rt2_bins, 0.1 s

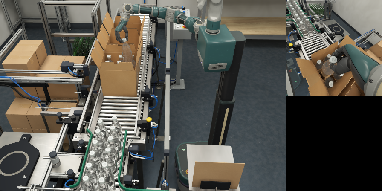R 556 -382 421, -26 30 -92, 88 45 -10, 17, tips 16 33 123, 22 66 126, 4 63 124, -13 60 121, -28 62 110. Base. Camera 522 1422 1436, -4 -76 -65, -100 7 -3

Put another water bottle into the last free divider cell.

0 128 128 124 128 128 128 251 128 128 128 128 128 128 128 128 128 128 128 128 128 128 128 128 128 128
